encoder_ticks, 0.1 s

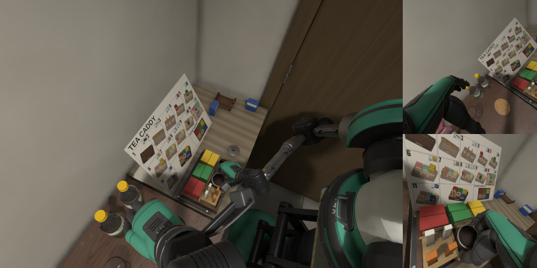R joints 28 31 -65 121 -5 -103 114, 387 -76 67, 19 18 -97, 69 -72 1, 41, tips 15 10 124, 15 87 125, 6 44 63, -10 42 56, -22 41 51. L joints 61 53 -25 125 69 -103 34, 429 205 401, 0 0 -100, -96 27 0, 96, tips 15 12 123, 21 -106 124, 4 -106 125, -13 -107 122, -28 -104 102. Torso joints 327. Base. Camera 346 254 848, 21 -53 -82, -90 -42 4
2362,2404,1306,3422,1996,871,3341,41,15,10,124,15,87,125,6,44,63,-10,42,56,-22,41,51,2738,2657,1768,3466,2833,877,2431,96,15,12,123,21,-106,124,4,-106,125,-13,-107,122,-28,-104,102,327,0,0,2048

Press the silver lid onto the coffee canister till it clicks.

2362,2404,1306,3422,1996,871,3341,42,15,8,124,15,87,125,6,43,72,-10,40,63,-21,39,57,2738,2657,1769,3466,2833,877,2431,96,15,12,123,21,-106,124,4,-106,125,-13,-107,122,-28,-104,102,327,0,0,2048
